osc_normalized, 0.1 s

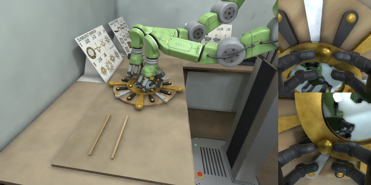R 601 -34 857, 7 -2 -100, 20 98 0, 26, tips 18 -22 131, 18 21 130, -18 18 129, -18 -18 130. L 501 100 856, 5 -5 -100, 71 71 0, 27, tips 18 21 131, 18 -21 131, -18 -19 130, -18 19 130. Base. Camera 420 865 1304, 15 -84 -52, -98 -17 0

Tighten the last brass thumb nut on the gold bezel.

[0.000, 0.005, 0.001, 0.005, -0.004, 0.051, 0.61, 0.000, 0.000, 0.000, 0.000, 0.000, 0.000, 0.000, 0.006, 0.004, 0.000, 0.000, 0.000, 0.004, 0.002, 0.000, -0.001, 0.001, 0.052, 0.59, 0.000, 0.000, 0.000, 0.000, 0.000, 0.000, 0.000, -0.007, 0.004, 0.000, 0.000, 0.000, 0.000, 0.000, 0.000]
